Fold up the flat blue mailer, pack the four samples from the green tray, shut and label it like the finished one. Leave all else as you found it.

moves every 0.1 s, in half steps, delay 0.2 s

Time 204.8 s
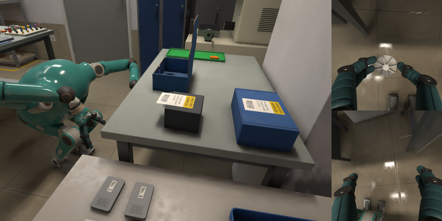C533 R424655438540591505474516405126t500425646i512574647m488574647e330589413 L461707569520597485474491404046t500531645i512470646m488465646e435639650

L506386501495506494500
L506388501496508495500
L506390501496508495500
L506392501495506494500
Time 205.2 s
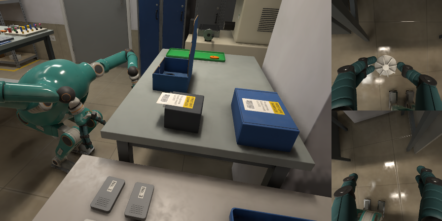C533 R424655438540591505474516405126t500425646i512574647m488574647e330589413 L462682568524595481468489406046t500531645i512470646m488465646e430622652

L506400501495506494500
L503420500496504495500
L503442500497504497500
L503468500
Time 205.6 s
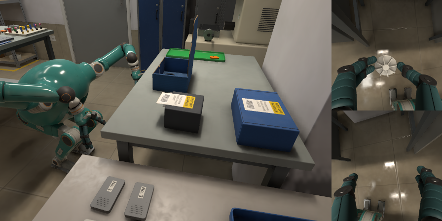C533 R424655438540591505474516405126t500425646i512574647m488574647e330589413 L463660568527593477464487408046t500531645i512470646m488465646e425613653

hold
hold
hold
R500498500 L500498500
R500494500 L500494500
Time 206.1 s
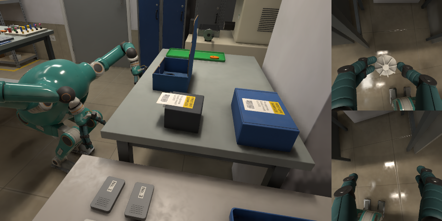C533 R424655438540591505474516405126t500425646i512574647m488574647e330589413 L464656568527593476462487408046t500531645i512470646m488465646e425613653

R500488500e501500494 L500488500e504498499
R500480500e501496492 L500480500e504492499
R500472500e499488493 L500472500e506490498
R498466501e499482496 L500466500e509490498
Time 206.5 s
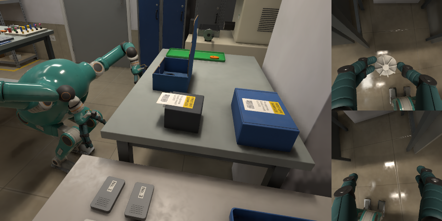C533 R424652438540591505474516405126t500425646i512574647m488574647e330588412 L464653568527593476462487408046t500531645i512470646m488465646e425612653

R498460501e497476497 L498460501e510492497
R499452498e497472497 L498452501e513494494
R500448500e497468500 L500450500e513490494
R500454500e497466500 L500454500e509484495
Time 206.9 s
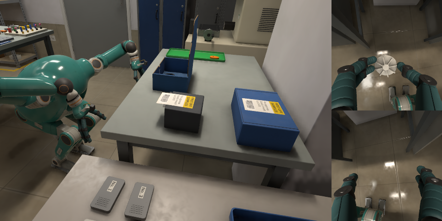C533 R424643439540591505474516405126t500425646i512574647m488574647e330583412 L463644569527593476462487408046t500531645i512470646m488465646e428610652

R498462501499500498500e497464500 L498462501e505480496
R500458500e497458503 L500458500499500498500e502474496
R500458500e498454504 L500458500e500470497
R500458500e498450507 L500458500e499466496
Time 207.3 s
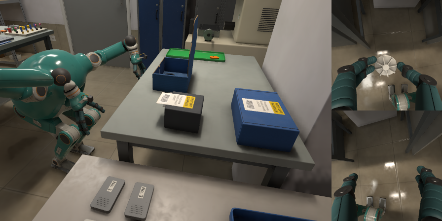C533 R423633439541591504474516405126t500425646i512574647m488574647e329575412 L463634569528593475462487408046t500531645i512470646m488465646e429605651

R500460500e498450507 L500460500e497464497
R500460500e498450507 L500460500e497466497
R500458500e496448508 L500460500e499466496
R500460500e498446510 L500460500e497464497
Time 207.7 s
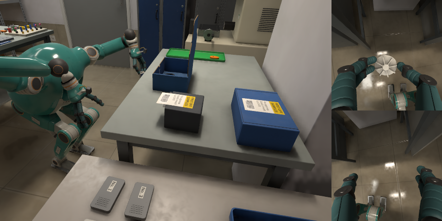C533 R423624439541591504474516405126t500425646i512574647m488574647e329564413 L463625569528593475462487408046t500531645i512470646m488465646e429598650

R500462500e498446510 L499462498e496462498
R500460500e498448510 L500460500e497462497
R500460500e498450510 L500458500e497464497
R500462500e498452510 L500462500e497466497
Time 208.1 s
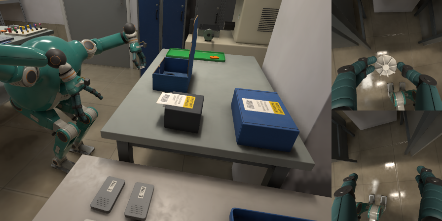C533 R423614439541591504474516405126t500425646i512574647m488574647e328552416 L463616569528593475462487408046t500531645i512470646m488465646e428590650

R500466500e499454508 L500468500e496468498
R502466499e499454508 L500466500e496466498
R502464499e499454508 L500464500e497466497
R500462500e499454508 L501462502e497466497
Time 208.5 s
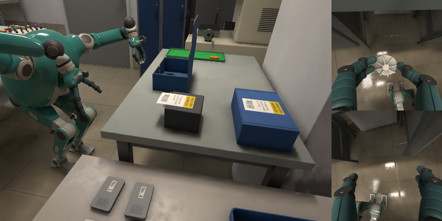C533 R424606439541591504474516405126t500425646i512574647m488574647e328541418 L463608568528593475462487408046t500531645i512470646m488465646e427582649

R500464500e499454508 L500462500e497466497
R500464500e499456508 L502464499e497464497
R500464500e499458506 L502466499e497466497
R500462500e499456506 L500460500e497464497
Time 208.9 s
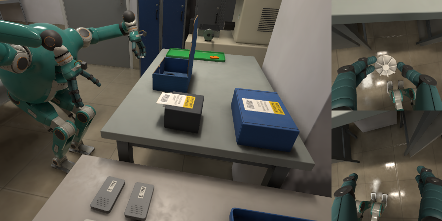C533 R424598439541591504474516405126t500425646i512574647m488574647e328531420 L463599568528593475462487408046t500531645i512470646m488465646e427575649

R500460500e499454508 L500458500e497462497
R500462500e499456508 L500462500e497464497
R502462499e501458507 L500462500e497464497
R502462499e501458507 L500462500e497464497
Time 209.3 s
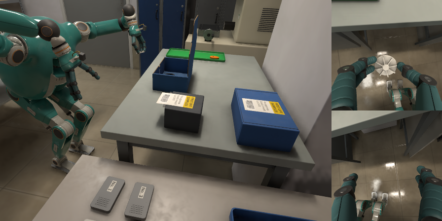C533 R424589439541591504474516405126t500425646i512574647m488574647e328521421 L463590568528593475462487408046t500531645i512470646m488465646e426567648

R500460500e499458506 L500462500e497464497
R500456500e499456506 L500458500e499462496
R500456500e499454508 L500454500e499458496
R500458500e499456508 L501458502e497460497
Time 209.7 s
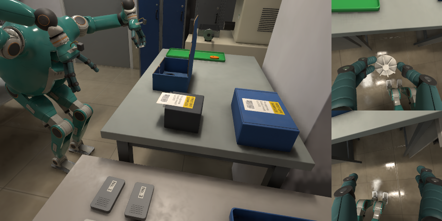C533 R424580438541591504474516405126t500425646i512574647m488574647e328512423 L463582568528593475462487408046t500531645i512470646m488465646e426559647

R500462500e499458506 L500462500e497462497
R500458500e501456507 L500458500e497460497
R500460500e501456507 L500460500e497460497
R500466500e503456507 L500466500e496462498
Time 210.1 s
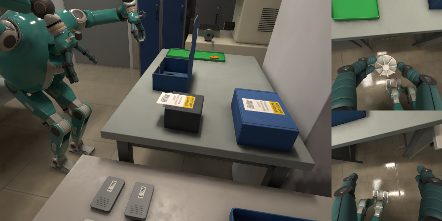C533 R424571439541591504474516405126t500425646i512574647m488574647e328502424 L464572568528593475462487408046t500531645i512470646m488465646e425550647

R500474500e505454509 L500472500e494462499
R500480500501500502500e503464507 L500480500e496472501
R500488500e504480505 L500490500501500502500e499484498
hold
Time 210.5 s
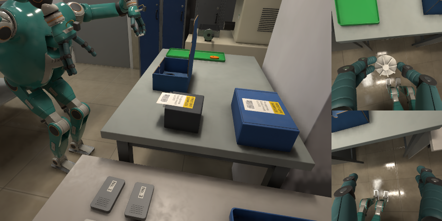C533 R424565439540591504474516405126t500425646i512574647m488574647e329492426 L464566568528593475462487408046t500531645i512470646m488465646e424542647

R502498499
hold
hold
hold
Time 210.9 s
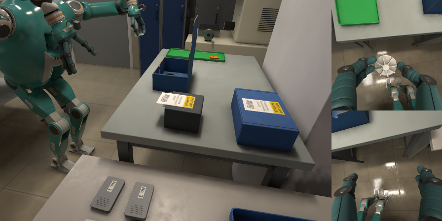C533 R424565438540592505474516405126t500425646i512574647m488574647e329492426 L464566568527593476462487408046t500531645i512470646m488465646e424542647

hold
B503500500
B512498500
B524497499
B535496499
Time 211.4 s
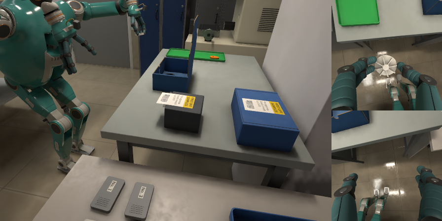C533 R425564438541591504474516405126t500425646i512574647m488574647e331492425 L465565568528593475462487408046t500531645i512470646m488465646e426542646

L507504497 B545494499
B553493498
B558492498
B561492498
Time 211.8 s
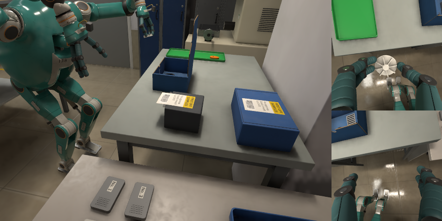C533 R442564429540591504473516405126t500425646i512574647m488574647e347492417 L482566558527593475462487408046t500531645i512470646m488465646e443542637

B562492498
B562492498
B559492498
B553493498
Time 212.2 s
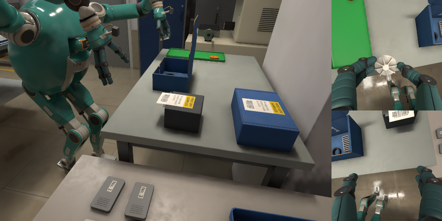C533 R467565415540591504473516405126t500425646i512574647m488574647e371492404 L508566545527593475461487409046t500531645i512470646m488465646e469542623

B545494499
B536496499
B526497499
B515498499
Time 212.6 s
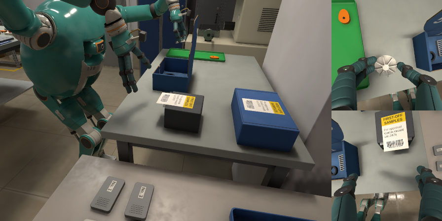C533 R485565405540592504472516405126t500425646i512574647m488574647e390492394 L527566534527593475461487409046t500531645i512470646m488465646e488542613

hold
hold
hold
hold
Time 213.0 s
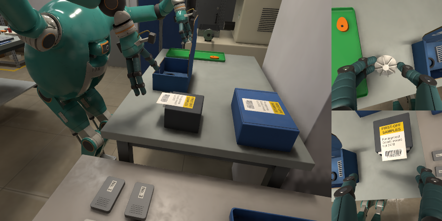C533 R488565403540591504472516405126t500425646i512574647m488574647e393492393 L530566532527593475461487409046t500531645i512470646m488465646e492542611

hold
hold
hold
L481500477503492497500
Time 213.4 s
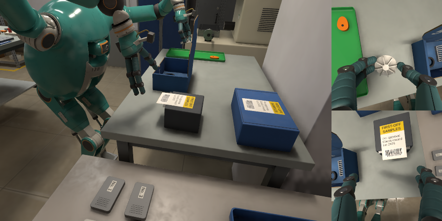C533 R488565403540591504472516405126t500425646i512574647m488574647e393492393 L530566532527593475461487409046t500531645i512470646m488465646e491542611

L466500448505486496500
L454500421505482493500e548498425
L449500405507480492500e551472404
L456500394506484495500e545446394
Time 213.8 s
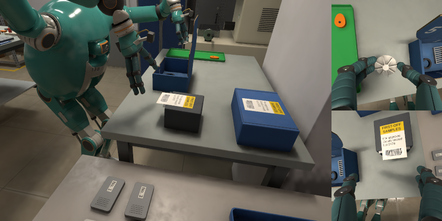C533 R488565403540591504472516405126t500425646i512574647m488574647e393492393 L523566522532593481469491405046t500531645i512470646m488465646e498542602

L470500390505490496500e536442391
L482502389505494496500e526450386
L486504388504498499500e518462385
R500500500 L493514390503498497500e511486386
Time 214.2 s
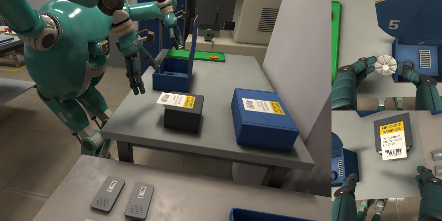C533 R488565403540591504472516405126t500425646i512574647m488574647e393492393 L516566499537592489478497403046t500531645i512470646m488465646e506531577

L503530402503498497500e505510398
L522558431502500499500e502526436
L535584464
L530588486
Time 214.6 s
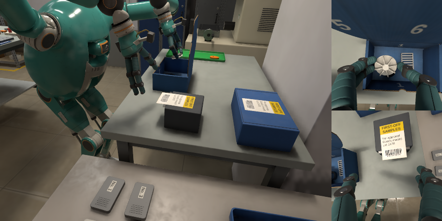C533 R488565403540591504472516405126t500425646i512574647m488574647e393492393 L517573478538592492479501402046t500531645i512470646m488465646e508531555

L516578497
L506558501
L503540500
L502520499
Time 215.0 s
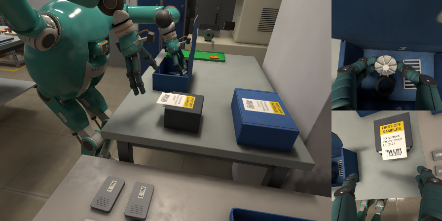C533 R488565403540591504472516405126t500425646i512574647m488574647e393492393 L522590476538592492479500402046t500531645i512470646m488465646e508540555

L500508500
hold
hold
hold
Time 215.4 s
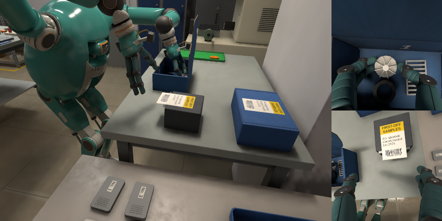C533 R488565403540591504472516405126t500425646i512574647m488574647e393492393 L522593476538592491478500402046t500531645i512470646m488465646e508542555

hold
L498500501
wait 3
Lt500498500i500502500m500502500
Lt500499500i500501500m500501500
Lt500502500i500498500m500498500
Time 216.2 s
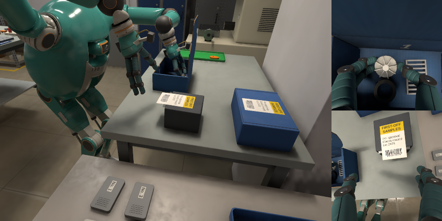C533 R488565403540591504472516405126t500425646i512574647m488574647e393492393 L522593476538592491478500402046t500531645i512470646m488465646e508542555

Lt500503500i500497500m500497500
Lt500504500i500496500m500496500
hold
hold
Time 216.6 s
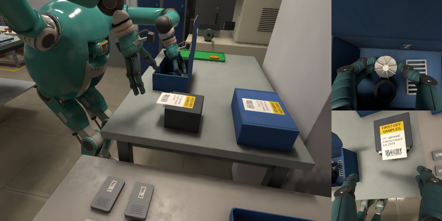C533 R488565403540591504472516405126t500425646i512574647m488574647e393492393 L522593476538592491478500402051t500534646i512468647m488463646e508542555

Lt500502500i500498500
Li500498500m500501500
Li500498500m500503500
L497478500
L494444499m500502500
L481414505
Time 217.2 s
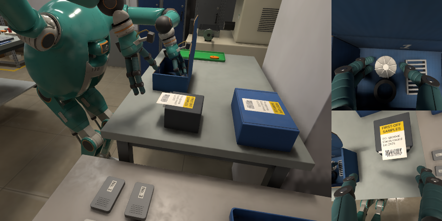C533 R488565403540591504472516405126t500425646i512574647m488574647e393492393 L521593476538592491478500402056t500537646i512464647m488462647e508541555

L464398516
L467408545503500503500
L481438585502500509500
L495468612503502513500e488460610
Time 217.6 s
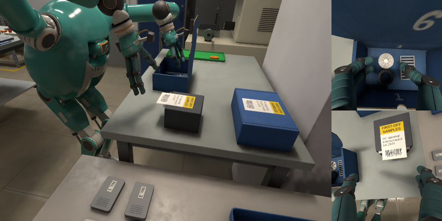C533 R488565403540591504472516405126t500425646i512574647m488574647e393492393 L516573478538592491478500402056t500537646i512464647m488463647e508530558

L505488624504502515500e478468626
L518494624504502515500e472492621
L532498619504502515500e466502610
L554500605504502515500e465502590
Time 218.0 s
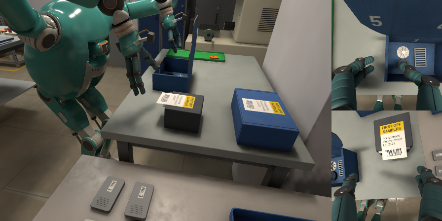C533 R488564403540591504472516405126t500425646i512574647m488574647e393492393 L516567503530595493477500403056t500537646i512464647m488463647e504525584

L583500587506502513500e474500557
L602502575504500512500
L605502569504500512500
L608502570503502510500
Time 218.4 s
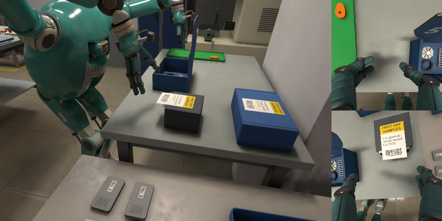C533 R488564403540591504472516405126t500425646i512574647m488574647e393492393 L530566525519598495476500403056t500537646i512464647m488463647e498526599

L607502568503502510500
L604502565505502509500
L599502562505502509500
L591504555503502507500
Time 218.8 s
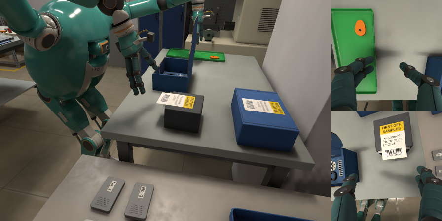C533 R488565403540591504472516405126t500425646i512574647m488574647e393492393 L553567541510599497475499403056t500537646i512464647m488463647e500528595

L576512546504502505500
L564520538504500505500
L552530530504500505500
L530548515
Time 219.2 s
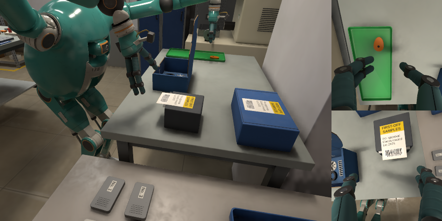C533 R488565403540591504472516405126t500425646i512574647m488574647e393492393 L572569552503600498474499404056t500537646i512464647m488463647e505528582

L510554502
L503534500
hold
hold
